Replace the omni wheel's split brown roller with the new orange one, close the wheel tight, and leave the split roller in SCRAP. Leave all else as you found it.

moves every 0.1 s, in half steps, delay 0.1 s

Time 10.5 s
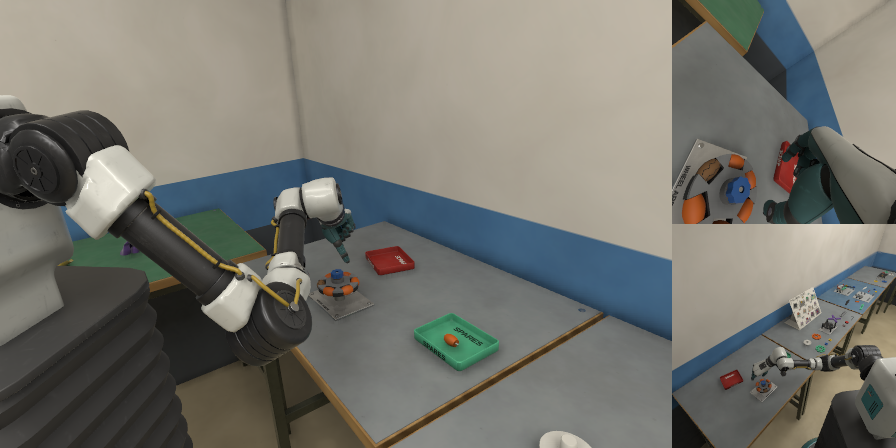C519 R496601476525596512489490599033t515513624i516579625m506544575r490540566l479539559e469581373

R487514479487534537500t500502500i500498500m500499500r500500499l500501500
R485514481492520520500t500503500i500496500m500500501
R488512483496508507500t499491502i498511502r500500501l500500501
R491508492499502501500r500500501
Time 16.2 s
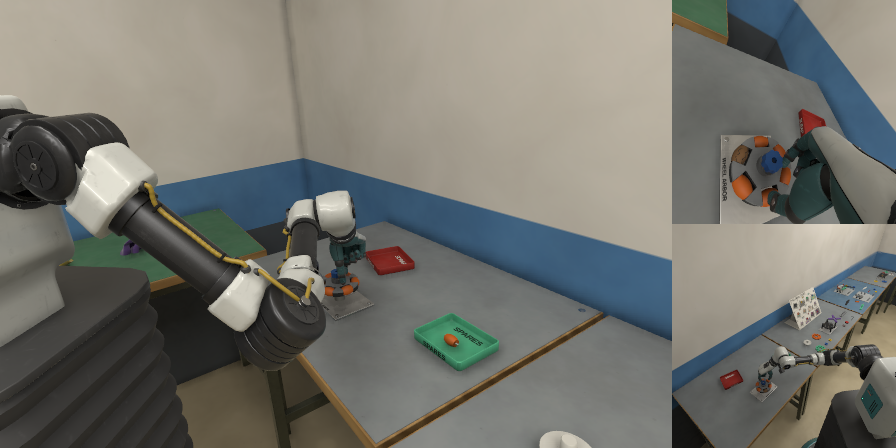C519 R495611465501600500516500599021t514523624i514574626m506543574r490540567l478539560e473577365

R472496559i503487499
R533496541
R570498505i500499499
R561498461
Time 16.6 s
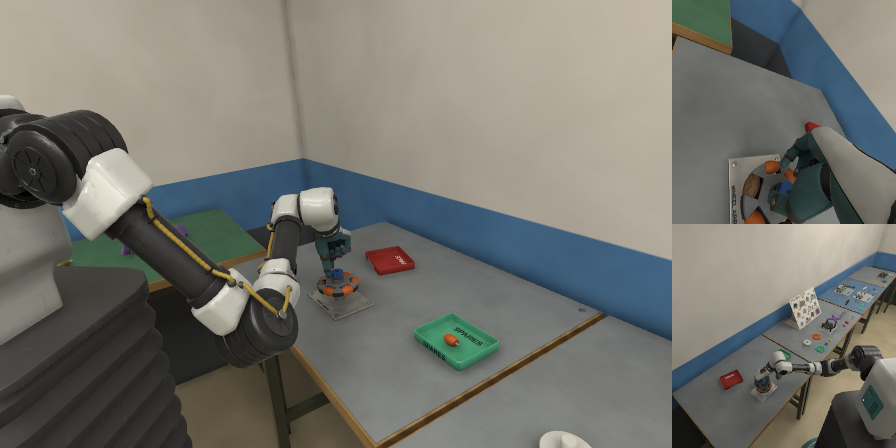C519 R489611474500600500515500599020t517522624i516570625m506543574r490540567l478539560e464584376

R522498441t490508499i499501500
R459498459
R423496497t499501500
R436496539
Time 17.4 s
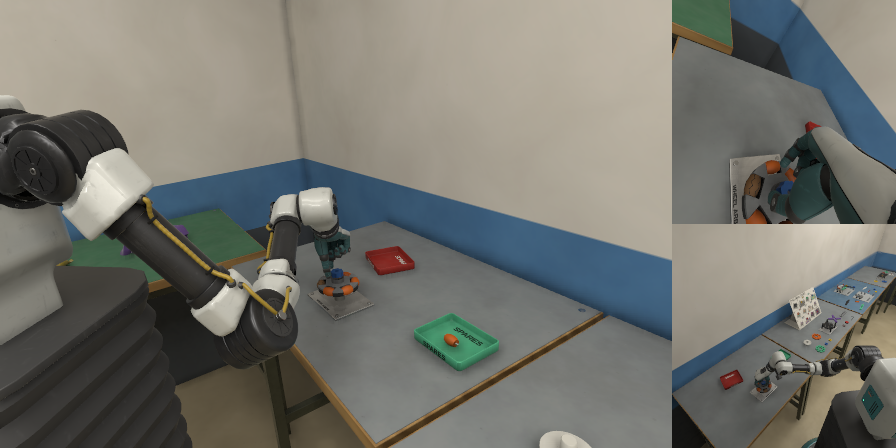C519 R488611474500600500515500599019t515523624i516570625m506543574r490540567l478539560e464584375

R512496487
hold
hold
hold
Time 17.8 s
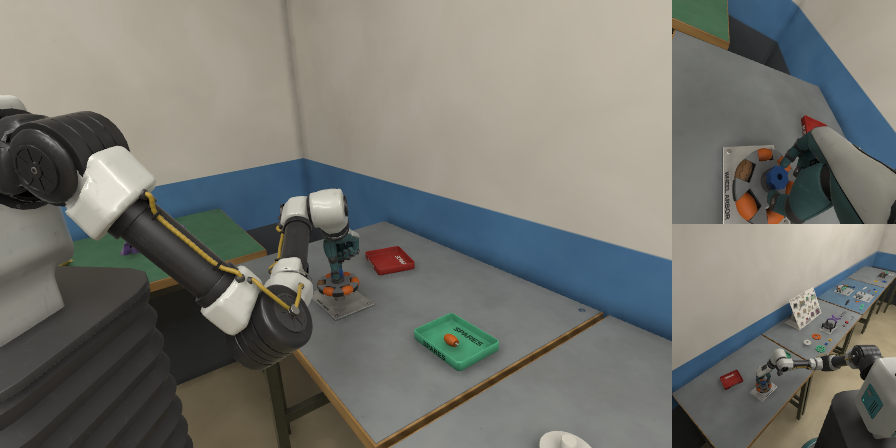C519 R492611470500600500515500599019t515523624i515571625m506543574r490540567l478539560e468581371

hold
R478498485
R462498476
R470498505
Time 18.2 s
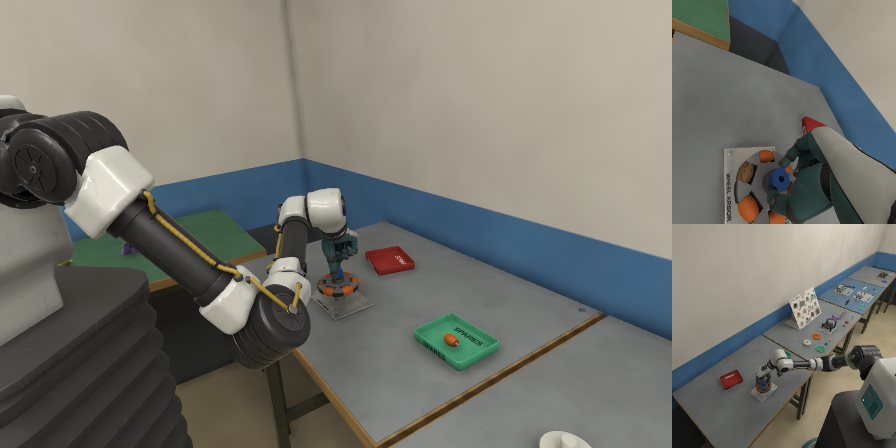C519 R491611470500600500515500599019t515523624i515571625m506543574r490540567l478539560e468582370

R497498541
R537496540
R565498509
R554496465
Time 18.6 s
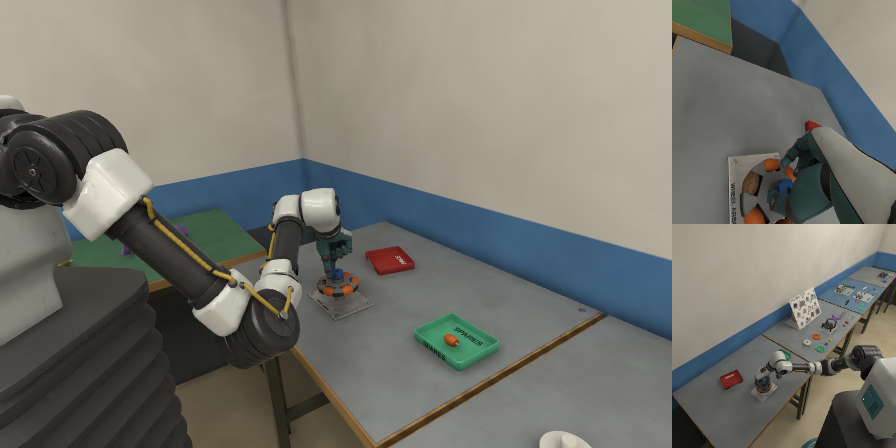C519 R490611474500600500515500599021t518521625i515571625m506543574r490540567l478539560e465584376

R519496441t491509499
R460498458
R426496494t499501500
R436496539
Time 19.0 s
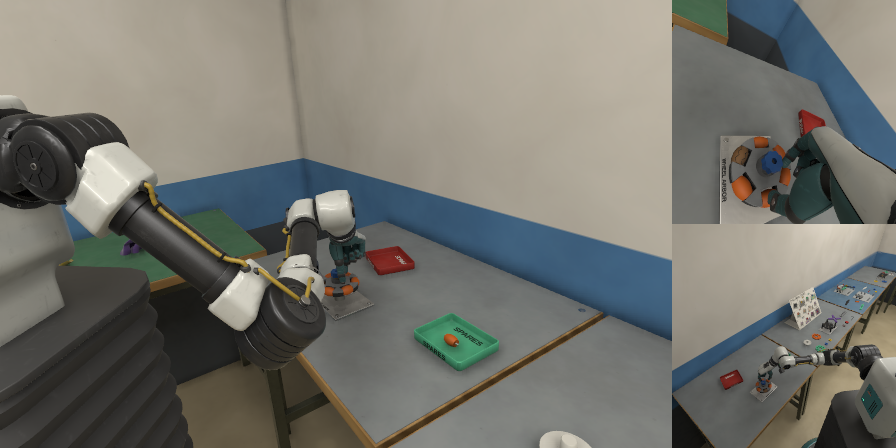C519 R495611465501600500516500599020t514523624i514574625m506543574r490540567l478539560e473577365

R475496559t501499500i503486499
R533496541
R570498505i500499500
R558498461
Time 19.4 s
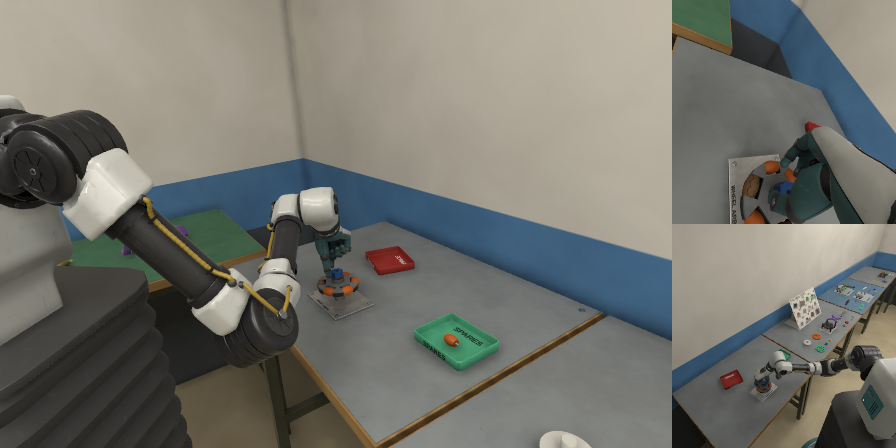C519 R489611474500600500515500599020t517521624i516570625m506543574r490540567l478539560e464584376

R519498441t490508499
R460498458
R426496497t500501500
R438496540
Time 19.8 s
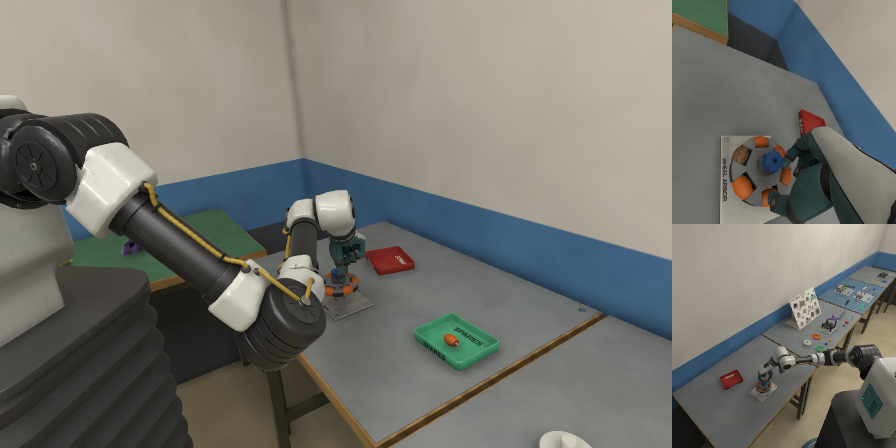C519 R495611465501600500516500599021t514523624i514574625m506543574r490540567l478539560e473577365

R475496559i503486499
R531494543
R568498503i500499500
R558498461
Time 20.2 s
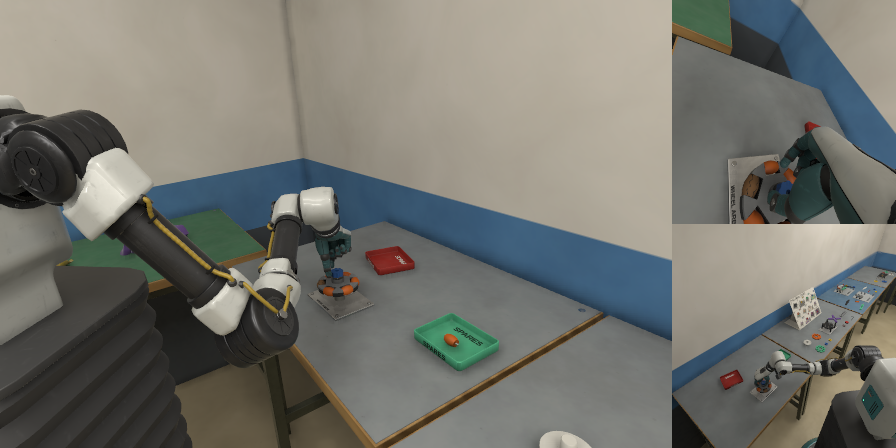C519 R489611474500600500515500599020t517521624i516570625m506543574r490540567l478539560e464584376

R520498440t490508499
R462498459t496505499
R425496496t499501500
R436496539
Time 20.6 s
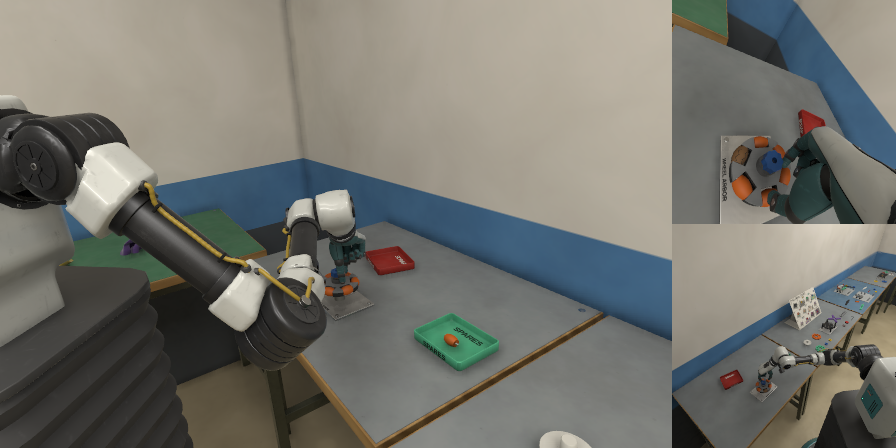C519 R495611465501600500516500599021t515523624i514574626m506543574r490540567l478539560e473577365

R474496560i503487499
R533496544
R570498505i500498500
R559498460i500500501
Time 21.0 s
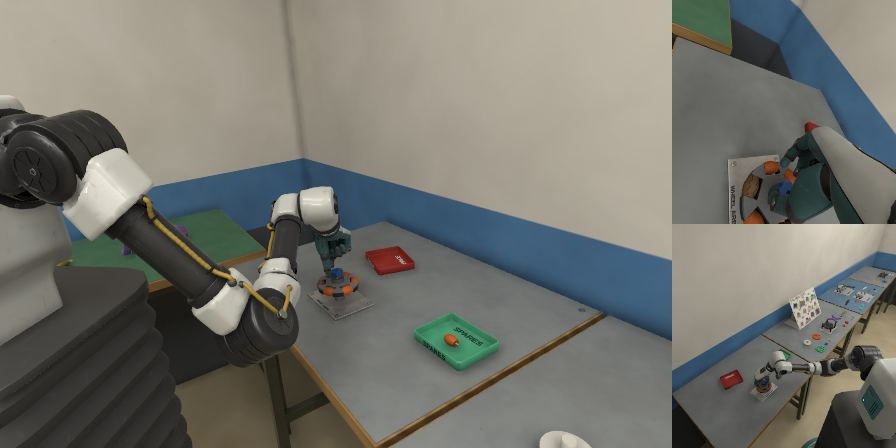C519 R489610474500600500515500599021t517521625i516570625m506543574r490540567l478539560e464584377

R520498440t490508499
R460498458500498500500
R426496497t500501500
R436496539i501497499
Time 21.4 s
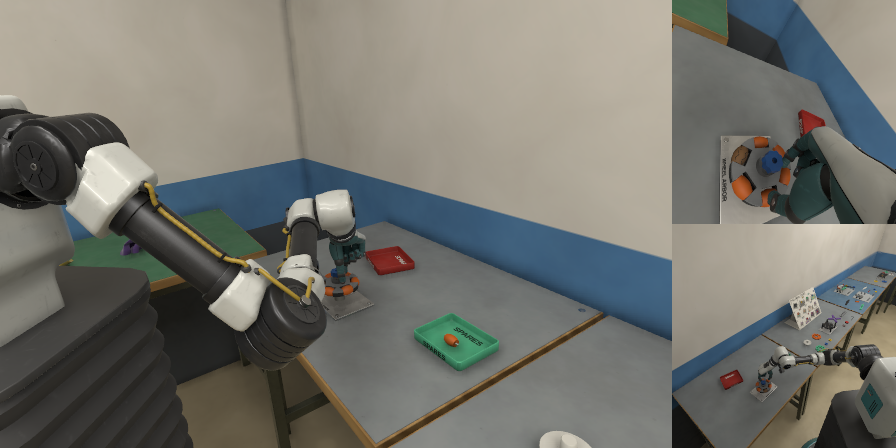C519 R495611465501600500515500599021t514523624i514574626m506543574r490540567l478539560e473577365

R472496559i503487498
R531496543
R570498505i500499500
R559498460
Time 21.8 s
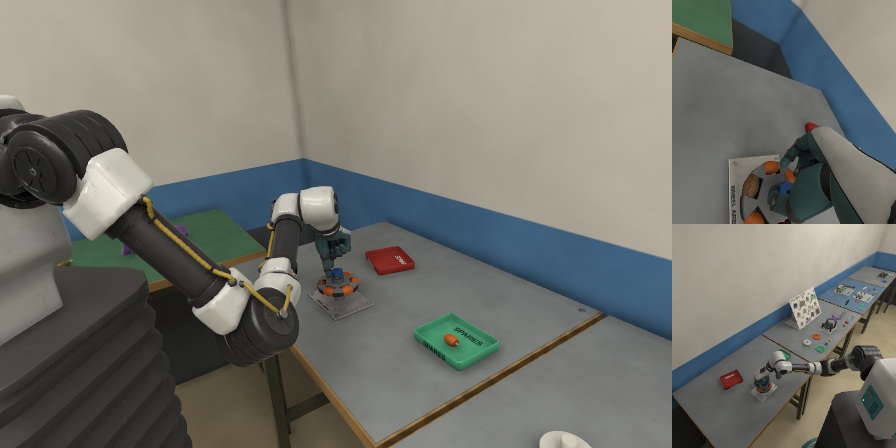C519 R489610474500600500515500599020t517521625i516570625m506543574r490540567l478539560e465584377

R522498438t489507499
R460498460t496505499
R425496498t499502500
R435496541t501500500
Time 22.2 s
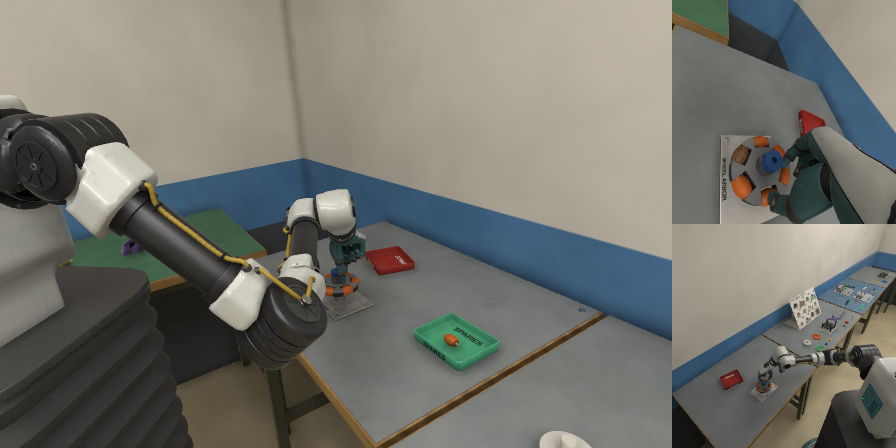C519 R495611465501600500515500599021t514523624i514574626m506543574r490540567l478539560e474576365

R474496558i503487499
R533494541
R570498505i500499500
R558498461
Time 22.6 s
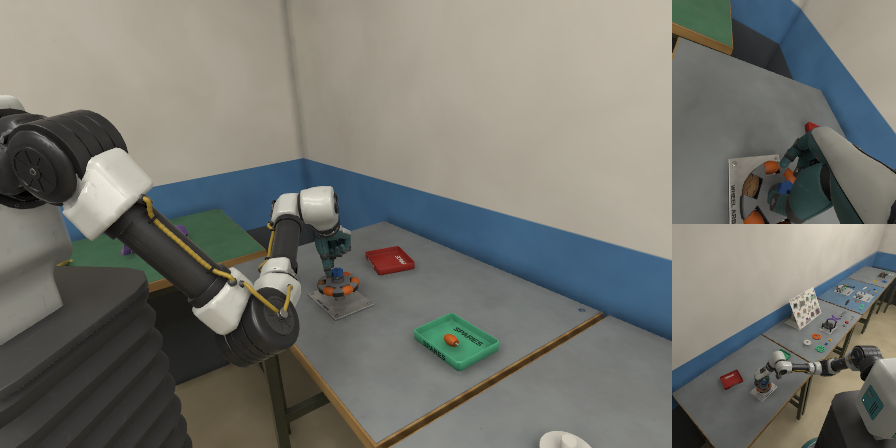C519 R489610474500600500515500599020t518521625i516570625m506543574r490540567l478539560e465584376

R520498440t490508499i499501500
R462498459
R426496497t499501500
R436496539
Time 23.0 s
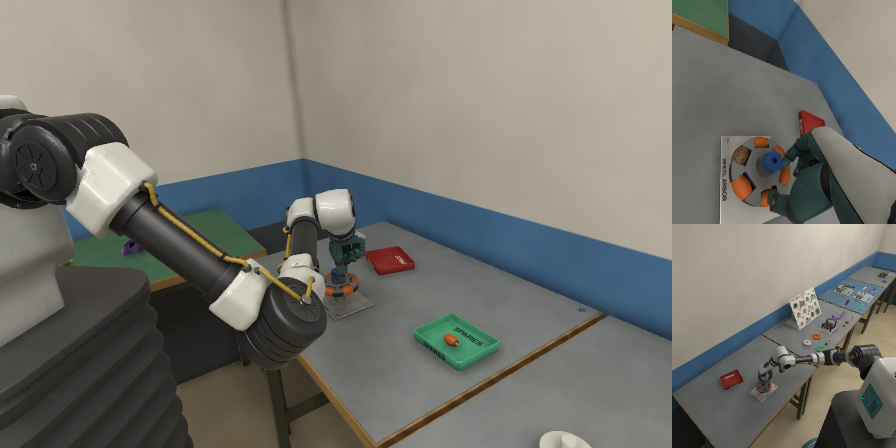C519 R495610465501600500515500599021t515523624i514574626m506543574r490540567l478539560e474576365

R472498559i503487499
R533496541
R570498505i500498500
R559498460
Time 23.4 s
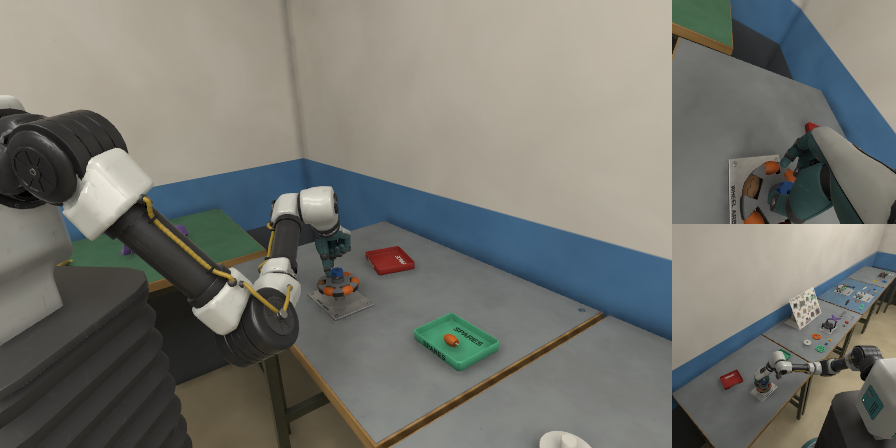C519 R489610474500600500515500599021t517521625i516570625m506543574r490540567l478539560e465584376

R519498441t493509499i500501500
R459498459
R426494494t500501500
R453496524i501496500
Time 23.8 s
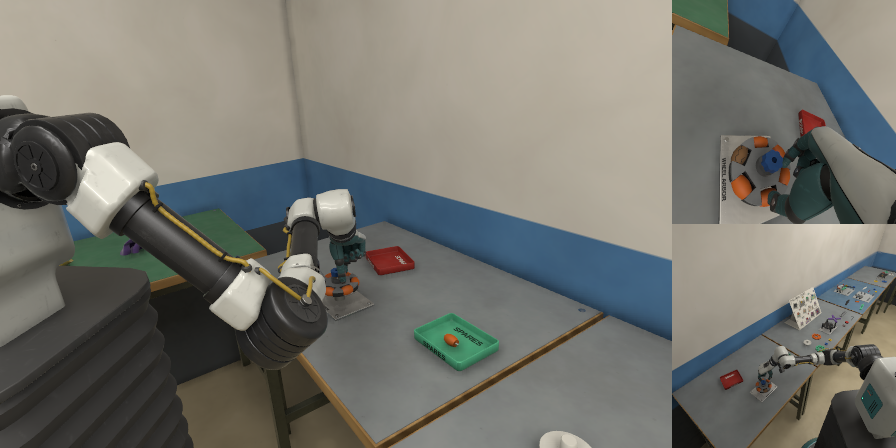C519 R495611465501600500515500599021t514523624i514574625m506543574r490540567l478539560e474576365

R501498531i502486500
R525496523i500492500
Ri500498500
Ri499501500
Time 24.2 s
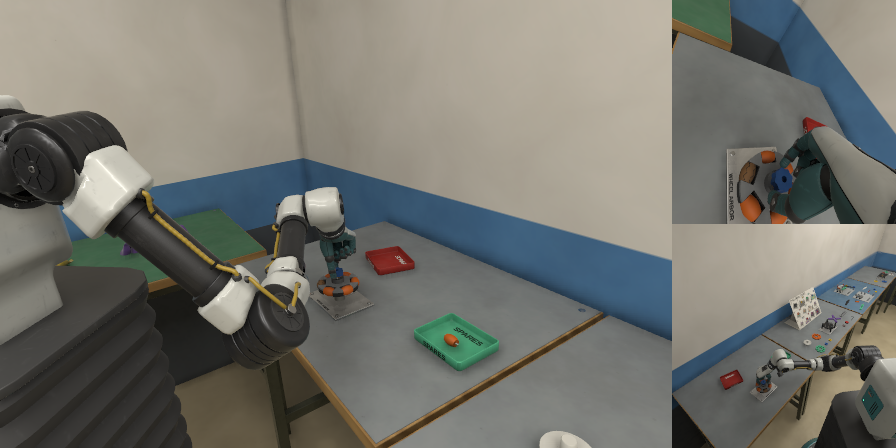C519 R491610471500600500515500599019t515523624i515569626m506543574r490540567l478539560e468581371

hold
Ri500501500
hold
hold
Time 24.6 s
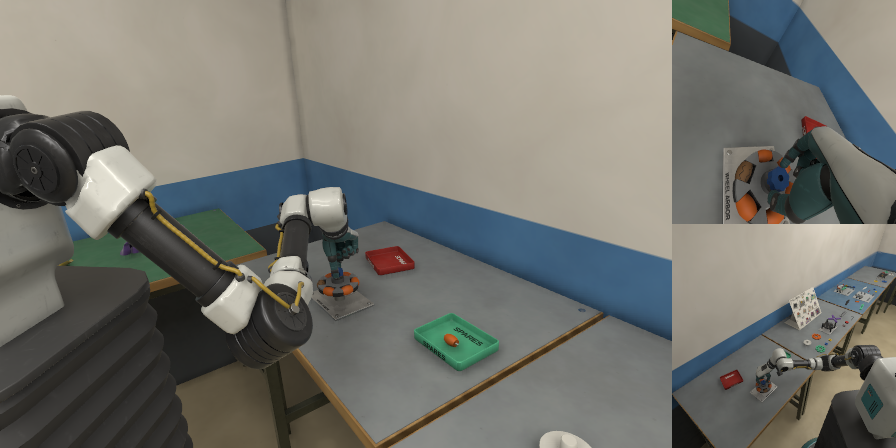C519 R492610470500600500515500599019t515523624i515570626m506543575r490540567l478539560e469581372

R497498500
R497498500
hold
hold
R497496500500486500500
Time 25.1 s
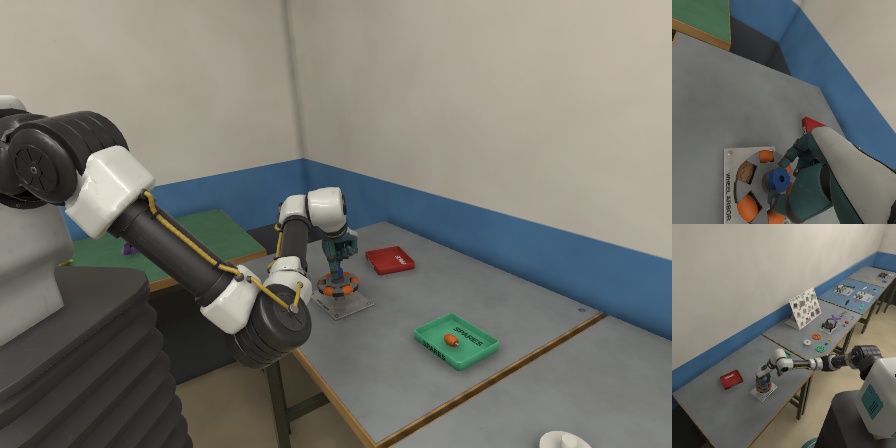C519 R492610470500600500515500599019t515523624i515570626m506543575r490540567l478539560e468581372

R497498500500472500500
R500498500500464500500
R500498500500466500500
R499496501501478499500
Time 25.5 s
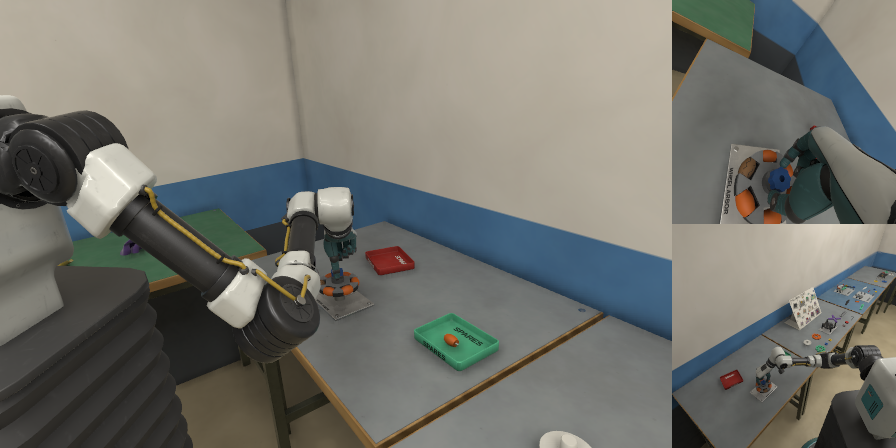C519 R492611470500600500496500600019t515523624i515570626m506543575r490540567l478539560e472578371

R497496500
hold
Rt500505500i499494500
hold
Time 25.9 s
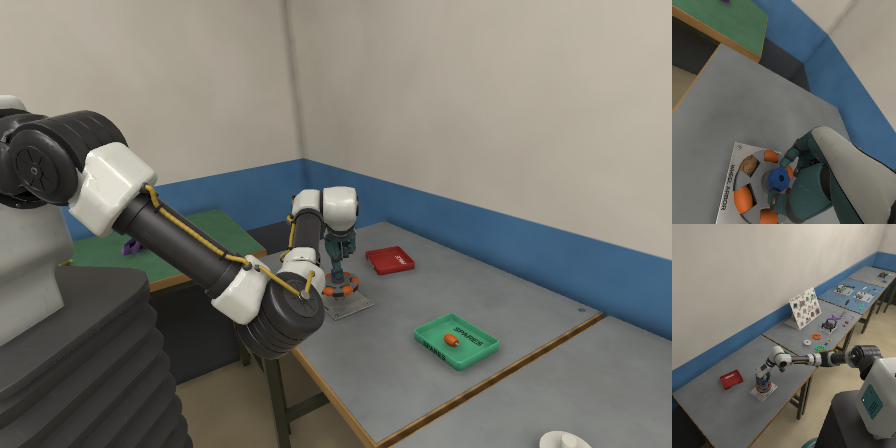C519 R492610470501600500489500599019t515523624i515570626m506543575r490540567l478539560e474577371

Rt500505500i500494500
Ri501495499r500500499l501500499
Rt501510498i502489497m500500498r500500498l501500498
Rt501516495i502483494m500500497r500500497l501500497
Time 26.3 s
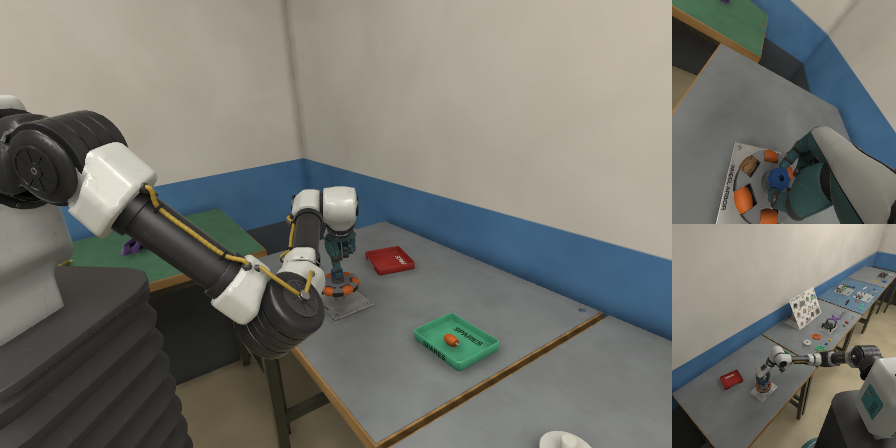C519 R492610470501600501489500599015t515525625i515567626m506543574r490540566l479539560e474577371

Rt502519494i503483494m500500497r500500497
Rt501516496i502486496m500500497r500500497l501500497
Rt501513497i502489497m500500497r500500497
Rt501509498i501491498m500500497r500500497l500500498
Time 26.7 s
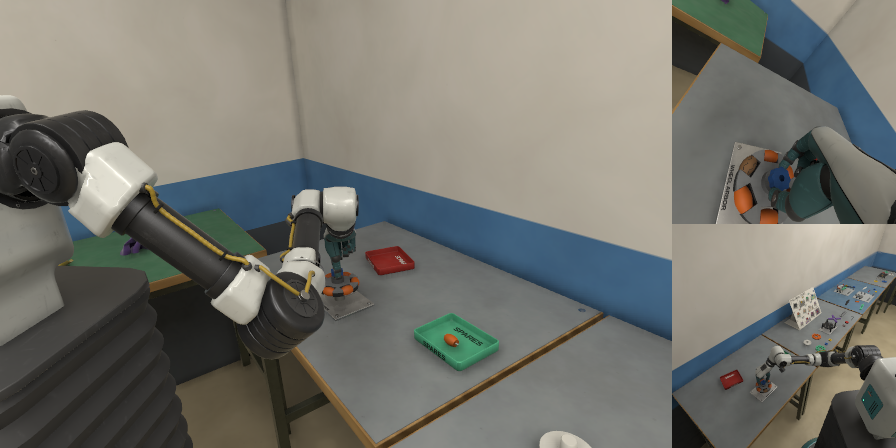C519 R492611470501600500489500599013t515526624i516566625m506544571r490540562l479540556e474577371

Rt501508498i501492498m500500497r500500497l500500498
Rm500500497l500500498
Rm500500497r500501497l500501498
Rt500508498m500500497l500501498
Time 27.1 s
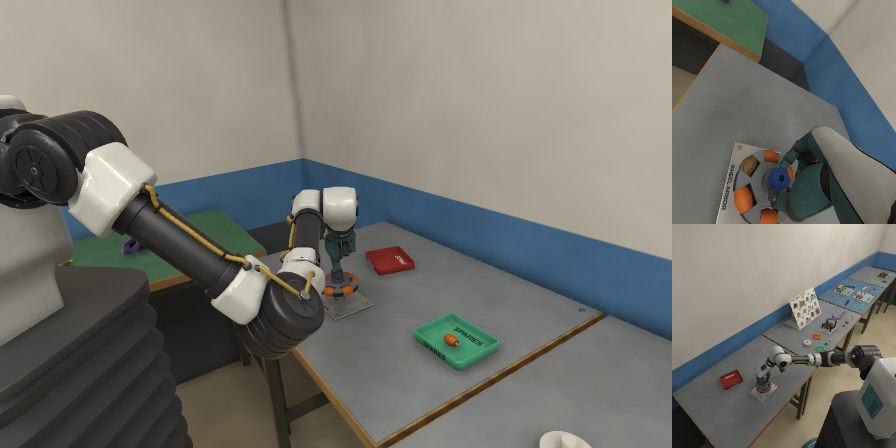C519 R492611470501600500489500599014t515526624i516566626m506544567r490540559l479540554e474577371

R500498500
hold
Rm500501499r499502499l500501499
hold
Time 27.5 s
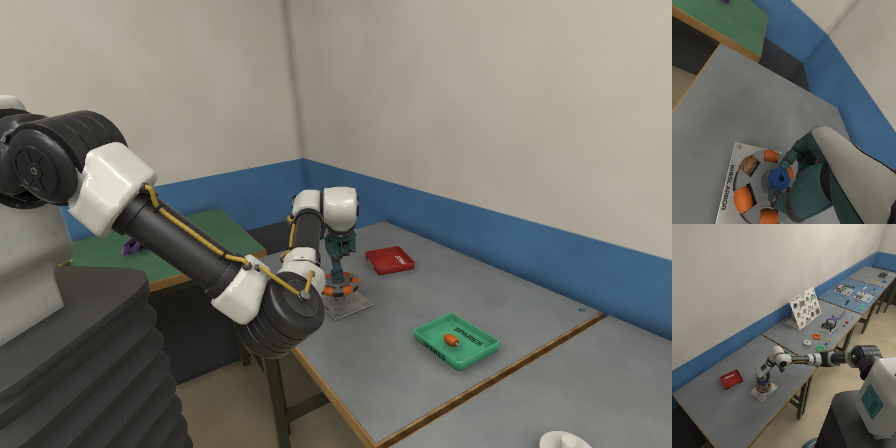C519 R492611470500600501489500599014t515526624i516566625m506544564r490541557l479541552e474577371

hold
R499496499
R499492499
R497490500
R497486500t501509498
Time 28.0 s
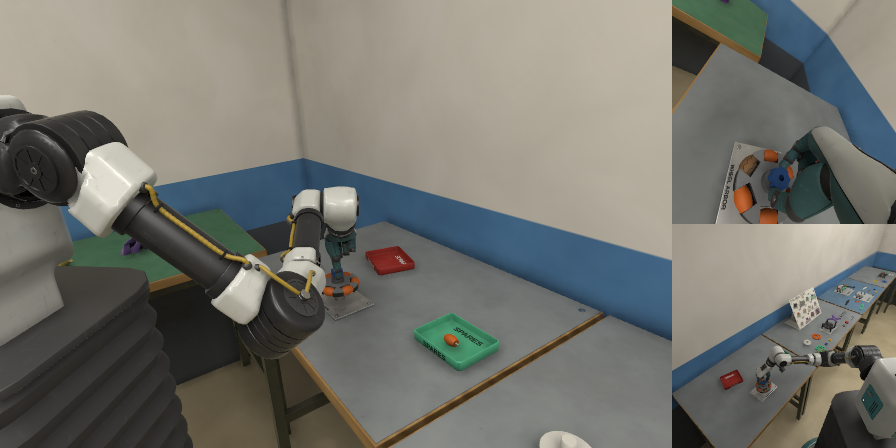C519 R492610470500600500489500599015t515526624i516566625m506545564r490542557l478542551e474577371

R497484500i501491498m500500499r500501499
R497484500
R499486501
R499488501
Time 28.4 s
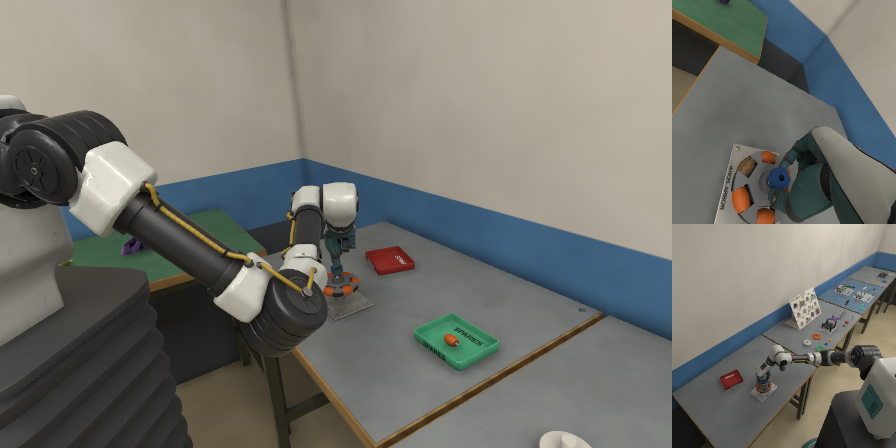C519 R492608470501600500489500599015t515526624i515566626m506545563r490543556l478542551e475576371

R497488500
hold
hold
hold
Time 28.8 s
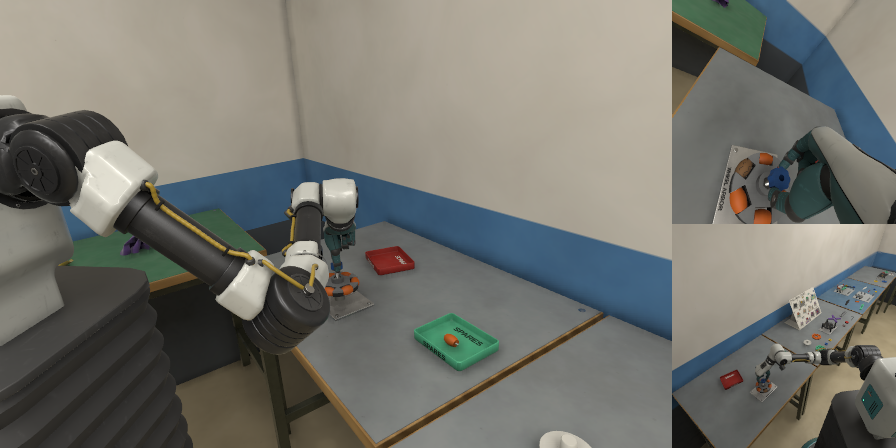C519 R492606470501600501489500599015t515526624i515566626m506545563r490543556l478542551e476575371

R480496484
R459496468500502500500
R439504451500512500500
R427516443501524499500t500510498i501490497
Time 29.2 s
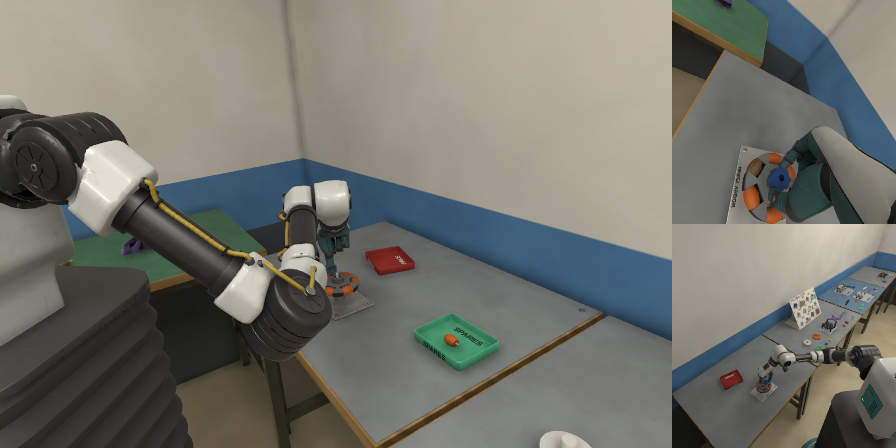C519 R487606466501600500491500600015t515526624i515566626m506545563r490543556l478542551e476574366

R427534446501532499500t500512498i501488497
R439548457503536497500t501514497i502487496
R454564468501526499500t501516496i502485496
R465572476t501517495i503484495
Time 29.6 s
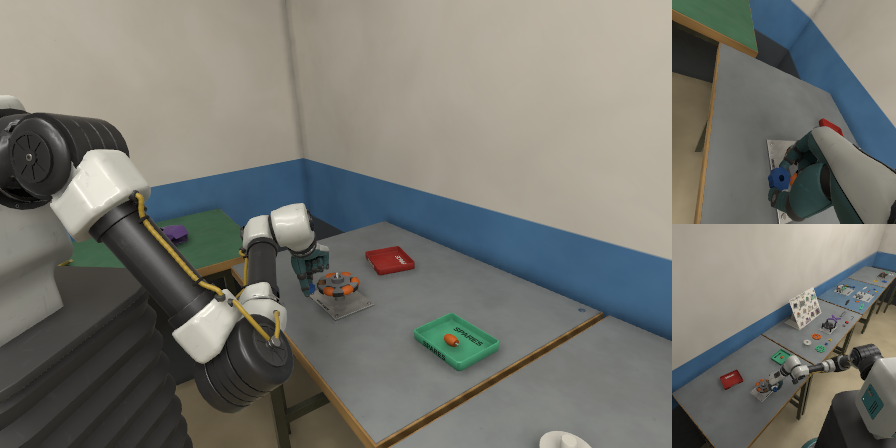C519 R474614456502600502513498599014t515526624i515566625m506545563r490543556l478542551e463583355

R478566482i503483495
R485550489
R493530496
R496514499t500513497i501487496
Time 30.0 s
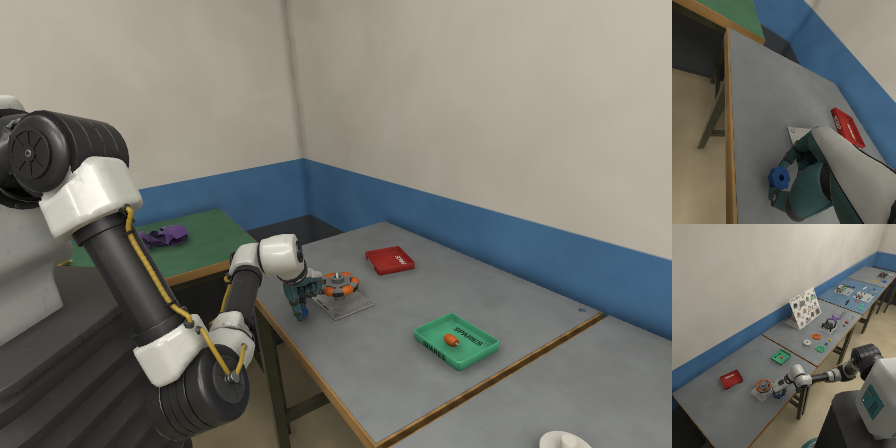C519 R470627452502600502515498599013t515527624i516566625m506545563r490543556l478542551e449590351

Rt500504499i500495499
Rt500499500i500501500
Rt500497500i501503500
Rt500496500i500504500
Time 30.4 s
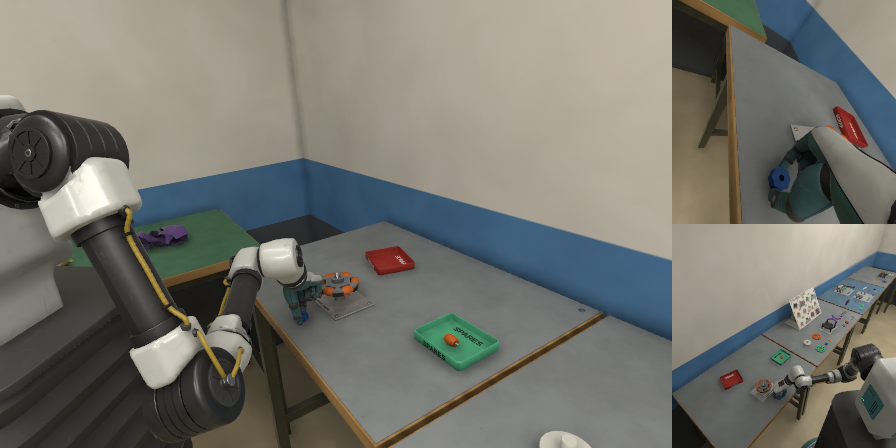C519 R469628452502600502515498599016t515525624i515567626m506545563r490543556l478542551e447590351

Ri500503500
Rt500498500i500503500m500499502r500499502l500499501
Rm500499506r500497503
Ri500501500m500499508r500498506l501498505
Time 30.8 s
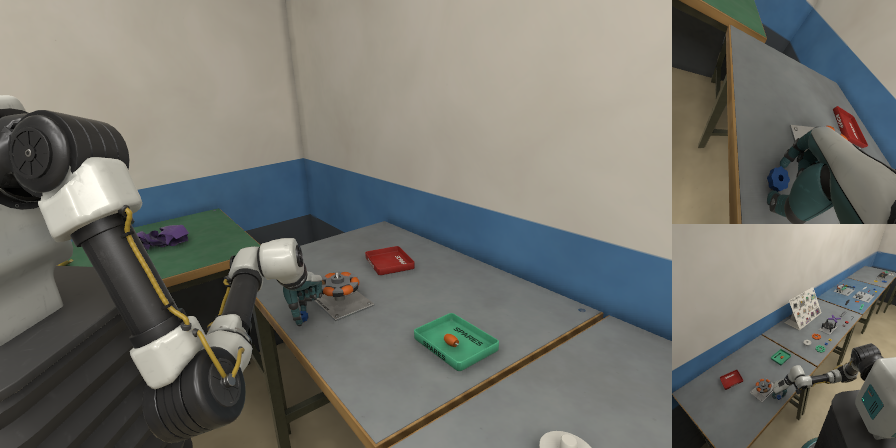C519 R469628452502600502515498599021t515522624i516571626m506544564r490542557l478541552e447590351

Rm500499507r500500505l501499504
R500498503i499500500m500500505r500500504
Rm500501503l500500502
Rm500501502r500500502
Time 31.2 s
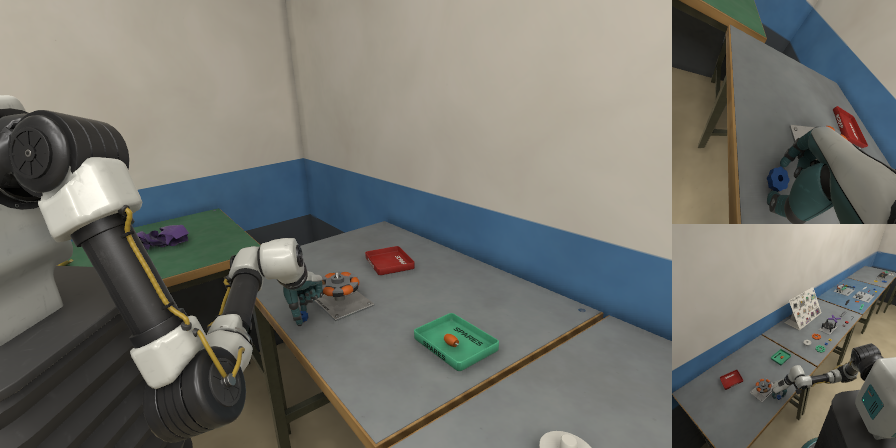C519 R470628452502600502515498599021t515522624i515572626m506543572r490541563l479540556e447590351

Rr500500502l500500502
Rr500500502
R497490503m500500501l500500502
R497480503r500499501
R503460506t500497500i500503500
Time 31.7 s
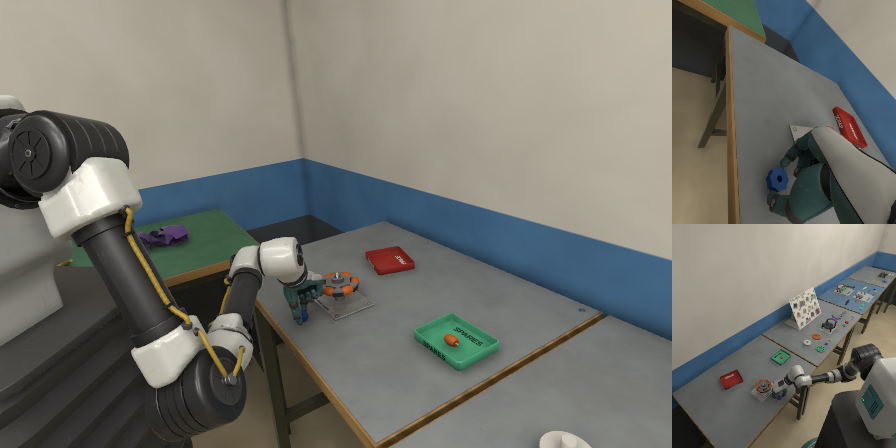C519 R470627453502600502515498599021t515522624i515572626m506544574r490541565l478540559e448590351

R510438510
R522422520t500497500
R535420533
R551436545499500501500
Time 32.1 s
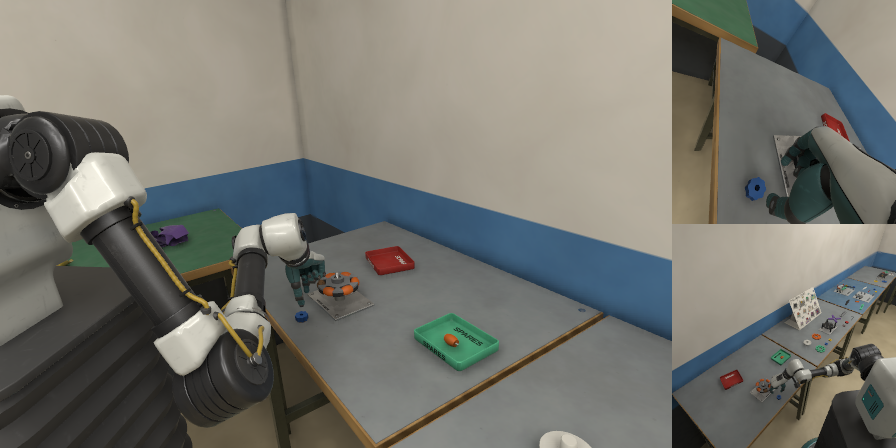C519 R473615455502600502515498599025t515519624i515575626m506544574r490540566l478539559e457586352

R566454556497500503500
R569474558
R560492553499500501500
R545504539
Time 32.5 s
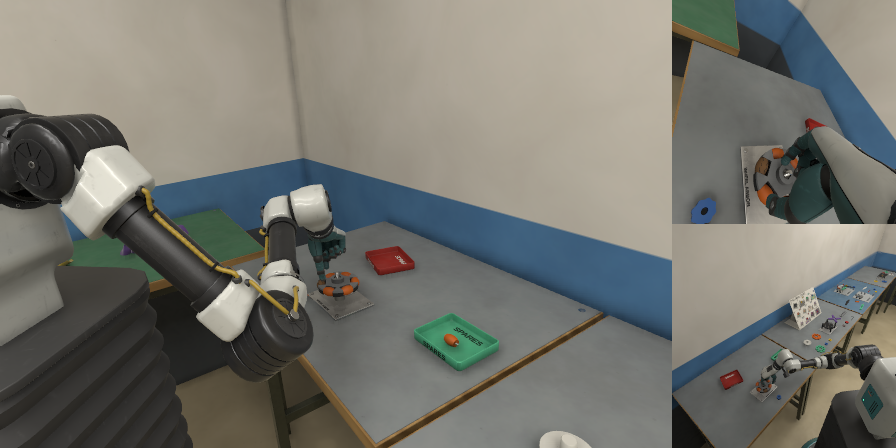C519 R486607466501600500515500599026t515519624i515575626m506544574r490540566l478539559e470580364

R528508526
R513506512
R504502504
hold
